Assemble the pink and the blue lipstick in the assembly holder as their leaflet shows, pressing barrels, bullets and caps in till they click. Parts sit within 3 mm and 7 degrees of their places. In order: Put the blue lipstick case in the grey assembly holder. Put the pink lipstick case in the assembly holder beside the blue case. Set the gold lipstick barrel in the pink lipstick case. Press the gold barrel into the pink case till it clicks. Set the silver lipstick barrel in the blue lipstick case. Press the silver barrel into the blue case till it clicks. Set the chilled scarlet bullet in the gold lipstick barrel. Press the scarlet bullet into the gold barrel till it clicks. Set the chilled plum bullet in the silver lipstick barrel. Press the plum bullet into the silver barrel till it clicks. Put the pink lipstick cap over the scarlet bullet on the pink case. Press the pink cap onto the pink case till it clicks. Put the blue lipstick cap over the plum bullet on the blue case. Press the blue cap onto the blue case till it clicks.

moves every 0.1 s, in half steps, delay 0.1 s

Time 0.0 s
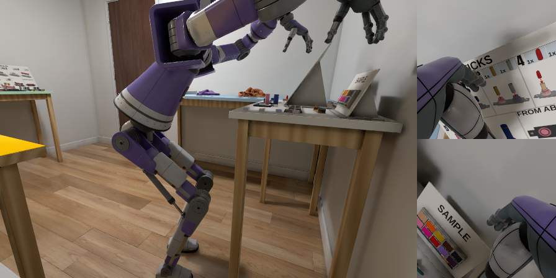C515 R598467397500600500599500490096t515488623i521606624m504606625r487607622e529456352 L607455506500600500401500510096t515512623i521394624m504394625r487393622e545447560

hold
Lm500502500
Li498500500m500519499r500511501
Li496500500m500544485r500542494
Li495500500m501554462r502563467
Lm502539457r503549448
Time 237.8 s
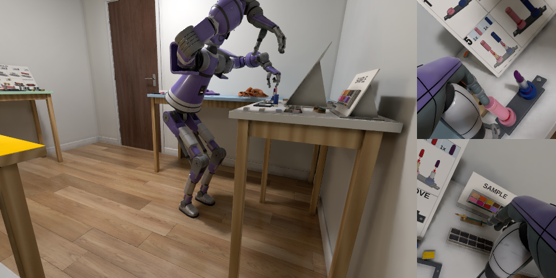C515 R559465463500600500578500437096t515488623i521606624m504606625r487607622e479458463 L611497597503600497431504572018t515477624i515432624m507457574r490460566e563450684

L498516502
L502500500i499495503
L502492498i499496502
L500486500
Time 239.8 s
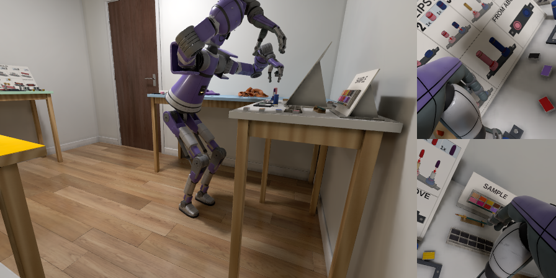C515 R559465463500600500578500437096t515488623i521606624m504606625r487607622e479459463 L602489563500600500447499585030t514484624i515422625m507457574r490460566e598470650

L472500401498516500500
L472500401498516500500
L472500401500516498500
L472500401500516498500
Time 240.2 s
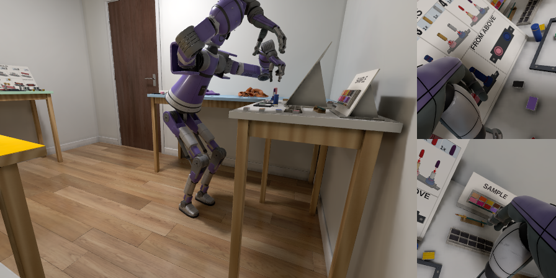C515 R559465463500600500578500437096t515488623i521606624m504606625r487607622e479458463 L597489544499600500456499590030t514484624i515422625m507457574r490460566e604474631

L474500400500516500500e506498403
L473500398498518500500
L474500400498516500500
L472500401498516500500
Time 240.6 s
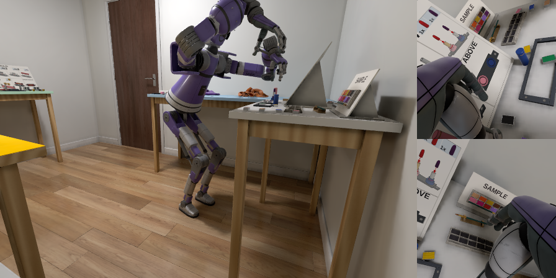C515 R559465463500600500578500437096t515488623i521606624m504606625r487607622e479458463 L590489519499600501469499595030t514484624i515422625m507457574r490460566e605474603

L472502401498516498500
L474504400498516498500
L476512404498516500500
L475520408498516500500
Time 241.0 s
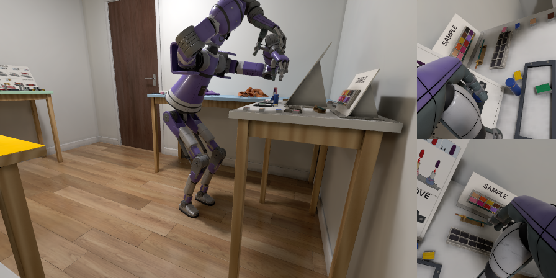C515 R559465463500600500578500437096t515488623i521606624m504606625r487607622e479459463 L584489500500600501479499598030t514484624i515422625m507457574r490460566e601473588

L478534420498514500500
L484544435498512500500e475512459
L491546463498510500500e485516480
L498542482498508498500e493520495
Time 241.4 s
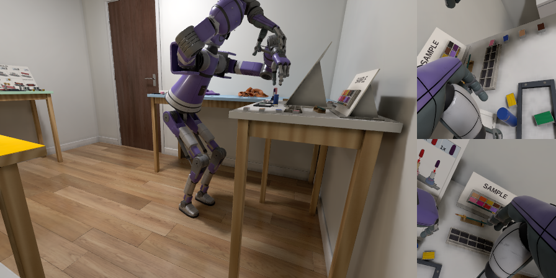C515 R559465463500600500578500437096t515488623i521606624m504606625r487607622e479458463 L579497482500600501491499600030t514484624i515422625m507457574r490460566e594475573

L499526494e498514502
L500508500
hold
hold
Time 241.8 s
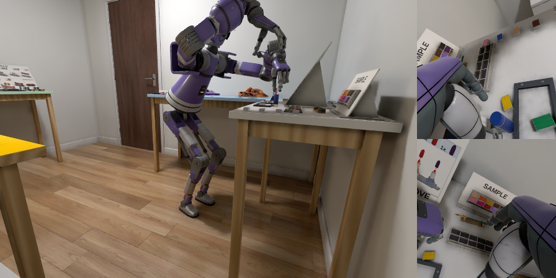C515 R559465463500600500578500437096t515488623i521606624m504606625r487607622e479458463 L578502480500600500494500600030t514484624i515422625m507457574r490460566e593477574

L504522500500500502500t500496500i500503500
L506542499t500494500i500505500
L504542500i500505500
L502530500t500496500i500505500
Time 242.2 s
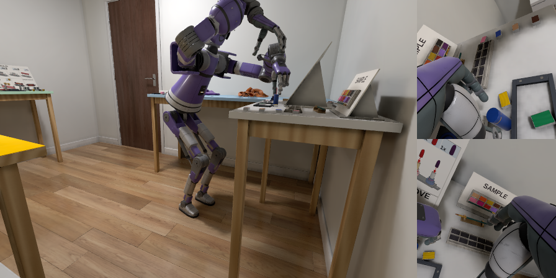C515 R559465463500600500578500437096t515488623i521606624m504606625r487607622e479458463 L579507480499600500494499600024t514480624i515426625m507457574r490460566e593481575

L500518500t500497500i500505500
Lt500497500i500505500
Lt500497500i500505500
Lt500497500i500505500
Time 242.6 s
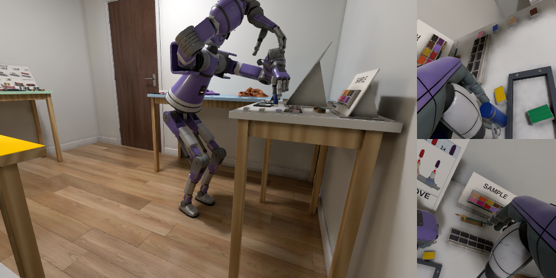C515 R559465463500600500578500437096t515488623i521606624m504606625r487607622e479458463 L579511480500600500494500600018t515477624i515431625m507457574r490460566e593482575

Lt500497500i500505500
Lt500497500i500506500
Lt500496500i500506500
Lt500496500i501506500
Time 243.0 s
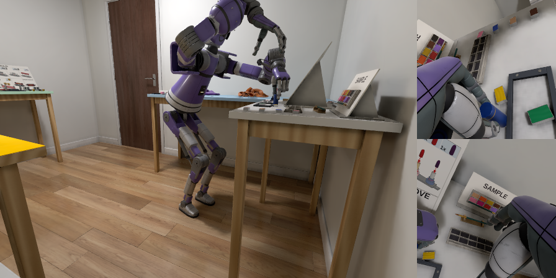C515 R559465463500600500578500437096t515488623i521606624m504606625r487607622e479458463 L579511480499600500494500600011t515473624i515437626m507457574r490460566e593482575

Lt500499500i500503499
L500498500t501495499i501507498m499500499r500500499
L500482502t501490497i502510496m500500497r500500497
L500460504500498500500t501488497i502511496
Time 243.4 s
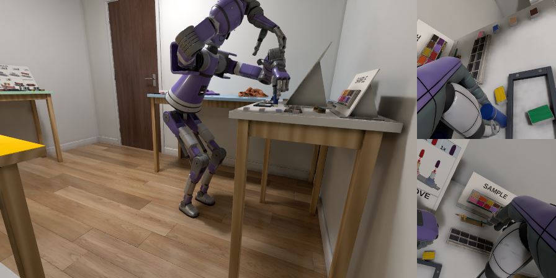C515 R559465463500600500578500437096t515488623i521606624m504606625r487607622e479458463 L579510480499600500494499600009t515473624i516440626m506457574r490460565e593481575

L501440508500494500500t501487497i502512496m500500497r500500497
L504428518500494500500t501488497m500500497r500500497
L510422535500494500500m500500497
L517422554500492500500m500500497r500499497e524462531
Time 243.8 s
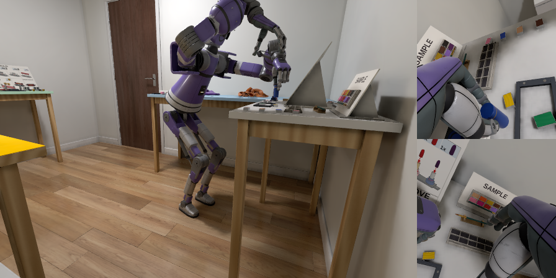C515 R559465463500600500578500437096t515488623i521606624m504606625r487607622e479458463 L580497483500600500490500600008t515472624i516441625m507456570r490460561e595474576

L521438572500490500500e531470553
L527458585500490500500m500500497r500499497e532484567
L530476593502492502500e529498575
L530488599502492502500t502488497m500500497r500499498e526504583
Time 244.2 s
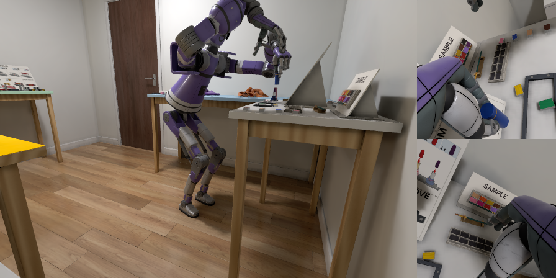C515 R559465463500600500578500437096t515488623i521606624m504606625r487607622e479459463 L585484500500600499483501599008t515472624i516441625m507456566r490459557e602471590

L528496599502492500500e521508590
L528500599502492500500e515508593
L530502597500492502500m500499498r500499499e510508596
L530504599502490502500e504506598
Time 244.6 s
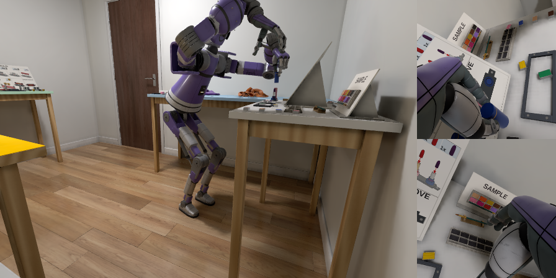C515 R559465463500600500578500437096t515488623i521606624m504606625r487607622e479458463 L591483519500600500478500598008t515472624i516441625m507456564r490458556e606472605

L530502599502490502500e496502601
L530500599502492500500
L530500599502492500500
L528500597500492502500
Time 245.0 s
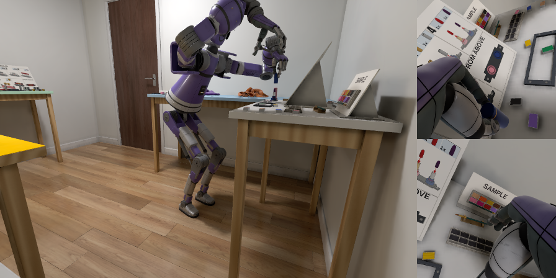C515 R559465463500600500578500437096t515488623i521606624m504606625r487607622e479458463 L598484543500600500470500596009t515472624i516441625m507455562r490457555e604472633

L530502597500492502500
L530502597502492500500
L527504587502492500500
L522506578500492500500
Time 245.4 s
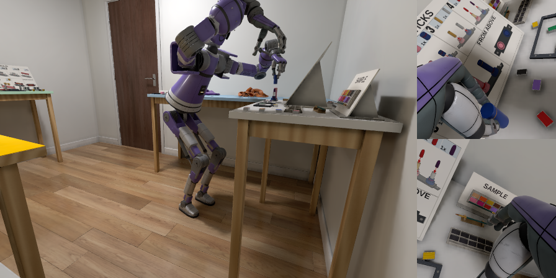C515 R559465463500600500578500437096t515488623i521606624m504606625r487607622e479458463 L604484562500600500465500594009t515472624i516441625m507455562r490457555e598470651

L518510562500494500500
L513510543
L509508521502498502500
hold
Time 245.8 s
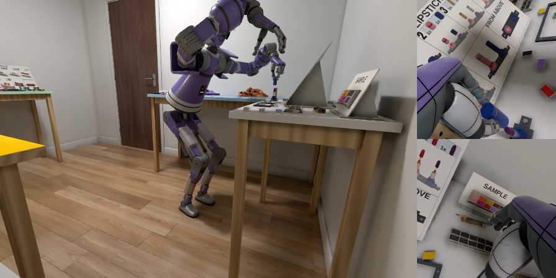C515 R559465463500600500578500437096t515488623i521606624m504606625r487607622e479458463 L609486576500600500461500592009t515472624i516441625m507455562r490457555e586463668

hold
L500500500
hold
L502508500498500502500
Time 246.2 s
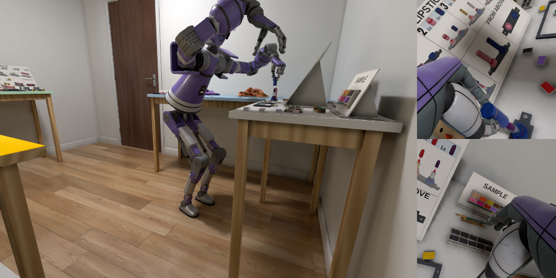C515 R559465463500600500578500437096t515488623i521606624m504606625r487607622e479458463 L609486577499600500461499592009t515472624i516441625m507455562r490457555e587463667

L504516500499500506500
L504522500
L502528500i501511497
L500528500
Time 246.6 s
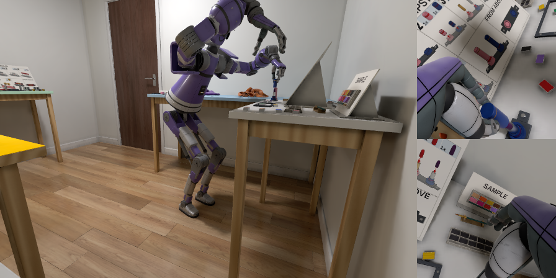C515 R559465463500600500578500437096t515488623i521606624m504606625r487607622e479458463 L609491576496600500461499592009t515472624i516440625m507455562r490457555e586463668

L500524500
L500514500
hold
hold
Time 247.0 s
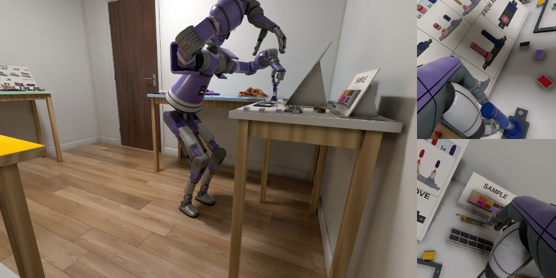C515 R559465463500600500578500437096t515488623i521606624m504606625r487607622e479458463 L609494576496600500461499592008t515471624i515440626m507455562r490457555e585463669

hold
L500504502498500500500
L500508502496500500500
L500512502496500500500
L500514500
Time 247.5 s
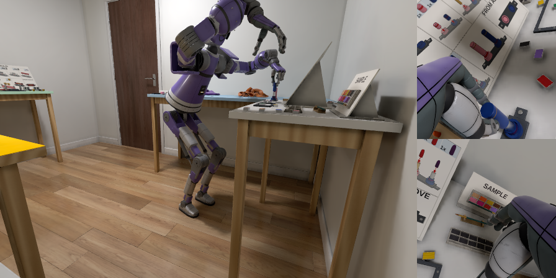C515 R559465463500600500578500437096t515488623i521606624m504606625r487607622e479458463 L609495577496600498461500592008t515471624i515440626m507455562r490457555e583462671

L500520500
L500524500
L500526500
L500524500
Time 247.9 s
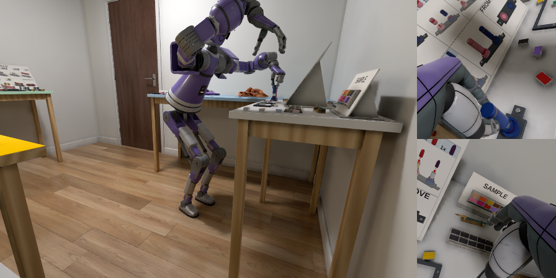C515 R559465463500600500578500437096t515488623i521606624m504606625r487607622e479458463 L609499577496600498461500592008t515471624i515440626m507455562r490457555e583461671

L500516500
hold
hold
L500500500t501491498i502509497
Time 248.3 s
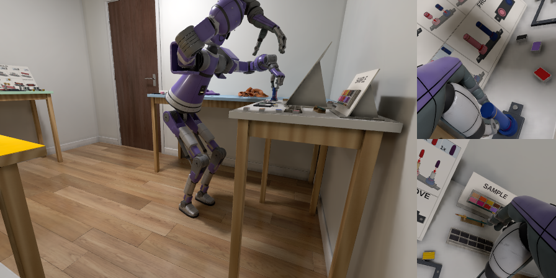C515 R559465463500600500578500437096t515488623i521606624m504606625r487607622e479458463 L609502577496600498461501592008t515471624i515440626m507455562r490457555e582461672

L500498500t500497499i500503499
Lt500501500i500499500
Lt500501500i500499500
Lt500502500i500498500
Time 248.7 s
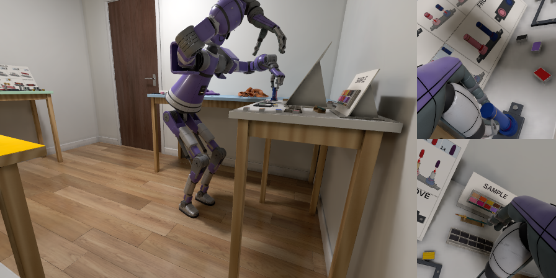C515 R559465463500600500578500437096t515488623i521606624m504606625r487607622e479458463 L609502577496600498461500592011t515473624i515439626m507455562r490457555e582461672

L500498500t500502500
Lt500505500i499494500m500500502r500501502
L500494500t500506500i499491499r500501505
L500472500503500496500t500503500m500500505r500501505
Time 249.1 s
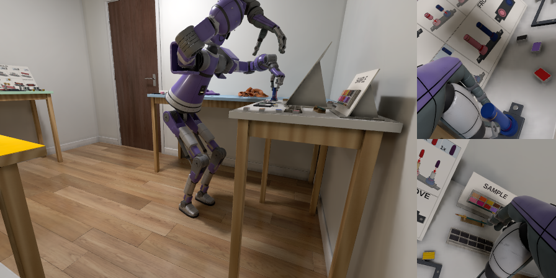C515 R559465463500600500578500437096t515488623i521606624m504606625r487607622e479458463 L609502577496600498461500592016t515476624i515434626m507455563r490457557e582461672

L498452502505500493500i500496500m500501508r500501505
L487464522503500496500t500499500m500502508r500501505
L477488539m500500502r500501505e458464535
L482502532m499500502
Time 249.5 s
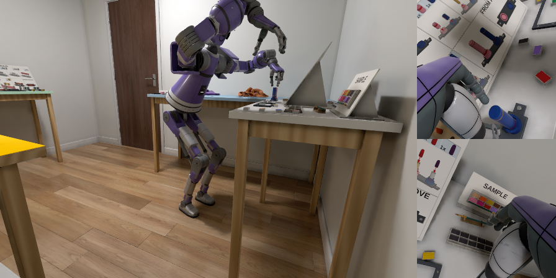C515 R559465463500600500578500437096t515488623i521606624m504606625r487607622e479458463 L607495581500600500461500592020t515478624i515428626m507457572r490459564e579458675

L494508513m499500502
L500512500m500500502
L502512498m500500502
L500514502
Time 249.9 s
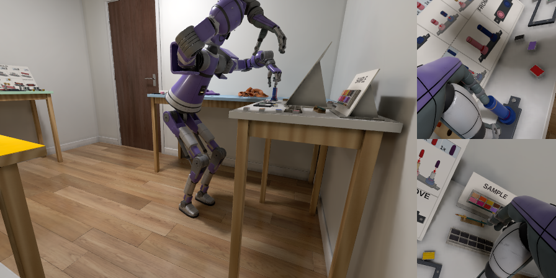C515 R559465463500600500578500437096t515488623i521606624m504606625r487607622e479458463 L606496582500600500461500592020t515478624i515429626m506457573r490459566e577456676

L499522504
L497530504
L497538506
hold
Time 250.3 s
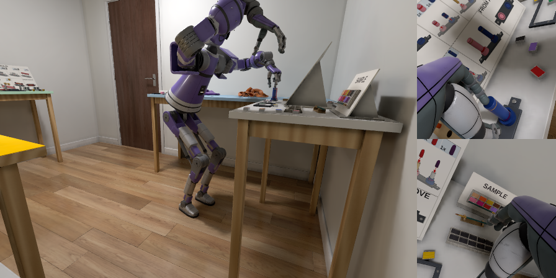C515 R559465463500600500578500437096t515488623i521606624m504606625r487607622e479458463 L606497582502600497461504592019t515478624i515430625m506457574r490459566e575455677

L499532506
L500518504
L500502502
L502492500
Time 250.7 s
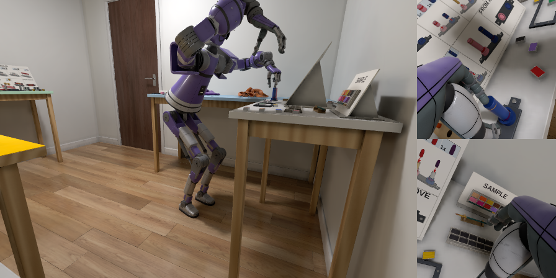C515 R559465463500600500578500437096t515488623i521606624m504606625r487607622e479459463 L606497583500600498461502592020t515478624i515428625m506457574r490459566e575455677

L500484498
L500486500
hold
hold
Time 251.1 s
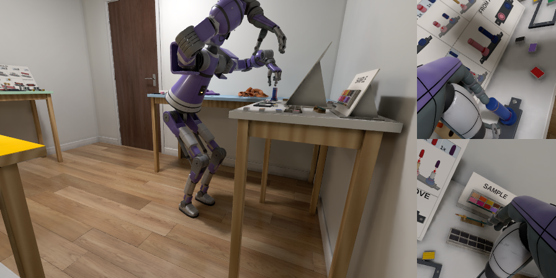C515 R559465463500600500578500437096t515488623i521606624m504606625r487607622e479458463 L606494583499600500461500592020t515478624i515428626m506457574r490459566e577456676

hold
L498474498t500506500i500495500
L494446499t500511500i500490500
L484432500t500512500i500489500
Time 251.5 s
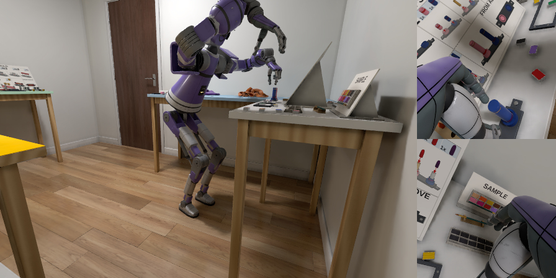C515 R559465463500600500578500437096t515488623i521606624m504606625r487607622e479458463 L606490583500600500461500592025t515481624i515425626m506457574r490459566e577456676

L472434499
L464448498500500498500
L462468499
L476486499
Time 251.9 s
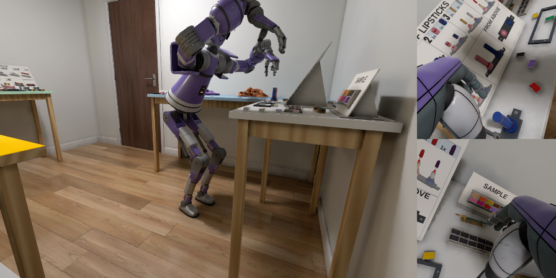C515 R559465463500600500578500437096t515488623i521606624m504606625r487607622e479458463 L600478582501600500460500592039t515490624i515416626m506457574r490459566e580458673

hold
hold
hold
hold
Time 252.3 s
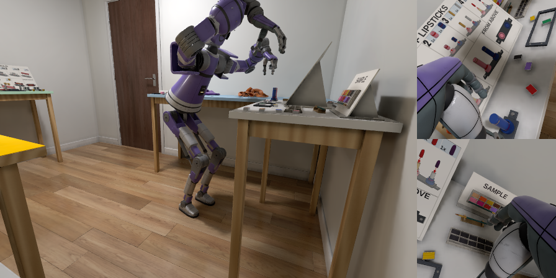C515 R559465463500600500578500437096t515488623i521606624m504606625r487607622e479458463 L597477582501600500461500592039t515491624i515416626m506457574r490459566e581458673

hold
hold
hold
hold
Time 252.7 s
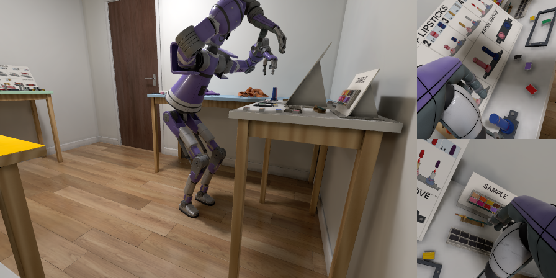C515 R559465463500600500578500437096t515488623i521606624m504606625r487607622e479458463 L597477582500600500461500592039t515491624i515416626m506457574r490459566e581458673

hold
hold
hold
hold
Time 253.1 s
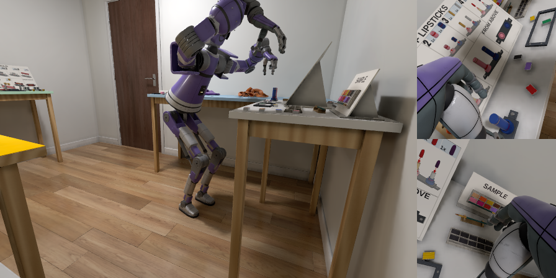C515 R559465463500600500578500437096t515488623i521606624m504606625r487607622e479458463 L597477582500600500461500592039t515491624i515416626m506457574r490459566e581458673

done
